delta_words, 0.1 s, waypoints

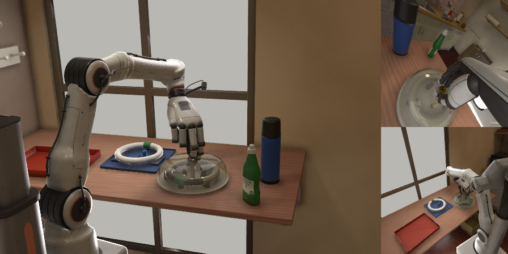R -12 561 1417, 0 100 -1, 31 -1 -95, 32, tips 21 40 177, 34 93 179, 8 93 178, -14 57 93, -30 55 85. Base. Camera 1433, -1 31 95, 100 3 0

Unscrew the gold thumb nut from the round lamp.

R down 1 tipaway 0 close 13t500507500i500490500m501493500r500500499l500500500 B500499500
